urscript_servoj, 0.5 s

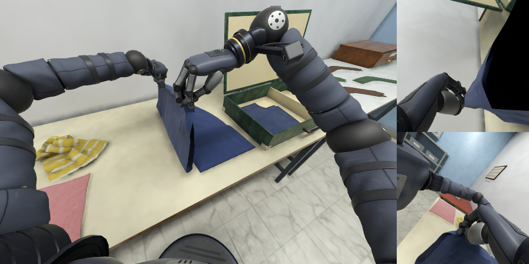R joints 86 16 -53 90 128 -78 -38, 391 79 305, -21 37 -90, -45 79 43, 0, tips 12 59 116, 21 43 120, 3 61 127, -12 53 122, -27 53 109. L joints 112 46 -114 81 60 -40 20, 742 321 189, 43 38 -82, -86 45 -24, 0, tips 16 -43 123, 22 -57 126, 4 -55 124, -13 -51 122, -28 -53 109. Torso joints 568. Base. Head 10 45. Camera 131 14 482, 70 12 -71, 17 -99 0
servoj([1.5028, 0.2828, -0.9324, 1.5741, 2.2343, -1.3580, -0.6700]) # right
rq_move(255) # right
set_thumb([0.012, 0.059, 0.116]) # right
set_index([0.021, 0.043, 0.120]) # right
set_middle([0.003, 0.061, 0.127]) # right
set_ring([-0.012, 0.053, 0.122]) # right
set_little([-0.027, 0.053, 0.109]) # right
servoj([1.9618, 0.8034, -1.9962, 1.4158, 1.0419, -0.7001, 0.3548]) # left
rq_move(255) # left
set_thumb([0.016, -0.043, 0.123]) # left
set_index([0.022, -0.057, 0.126]) # left
set_middle([0.004, -0.055, 0.124]) # left
set_ring([-0.013, -0.051, 0.122]) # left
set_little([-0.028, -0.053, 0.109]) # left
set_torso([0.568])
set_base([0.000, 0.000, 0.0000])
set_head([0.1729, 0.7859])

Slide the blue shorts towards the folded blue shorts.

servoj([1.5123, 0.2139, -0.9417, 1.5230, 2.2325, -1.3750, -0.6970]) # right
set_thumb([0.020, 0.076, 0.104]) # right
set_index([0.020, 0.035, 0.115]) # right
set_middle([0.005, 0.044, 0.119]) # right
set_ring([-0.012, 0.051, 0.121]) # right
servoj([1.9757, 0.8930, -1.9921, 1.4667, 1.0168, -0.7286, 0.3567]) # left
set_thumb([0.017, -0.058, 0.117]) # left
set_index([0.020, -0.044, 0.121]) # left
set_middle([0.005, -0.052, 0.123]) # left
set_base([0.000, 0.000, -0.0352])
